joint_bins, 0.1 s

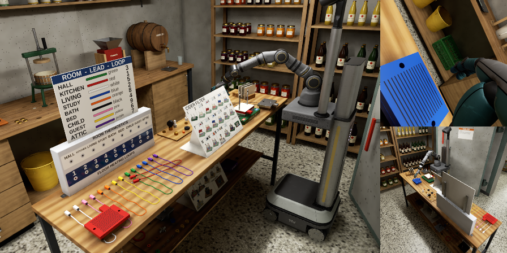R joints -21 47 6 68 -32 34 27, 626 224 120, 2 -17 -99, 96 26 -2, 81, tips 13 -25 94, 18 104 95, 3 104 95. Torso joints 594. Base. Camera -411 1893 823, 56 -70 -44, -79 -61 -4

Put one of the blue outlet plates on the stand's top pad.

128 133 127 122 131 129 135 255 128 128 128 128 128 128 128 128 128 128 128 128 128
